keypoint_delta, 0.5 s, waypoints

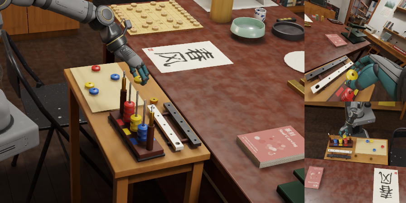R 10 765 1360, 25 94 21, 62 0 -78, 29, tips 12 17 104, 20 58 105, 5 59 105. Base. Camera 944, 3 53 85, 100 -6 0

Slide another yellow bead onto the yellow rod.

R492486440514500486491500507t500503500i500498500m500500500 B500500500
